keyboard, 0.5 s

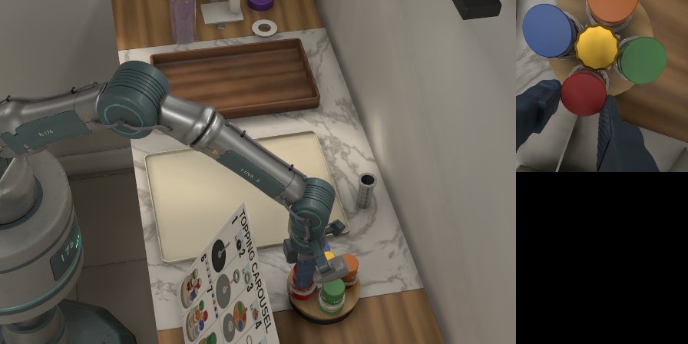R 130 1474 965, -1 100 -1, 26 -1 -96, 45. Base. Camera 1589, 2 76 65, 100 -3 0

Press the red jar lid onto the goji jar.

> f8 z15
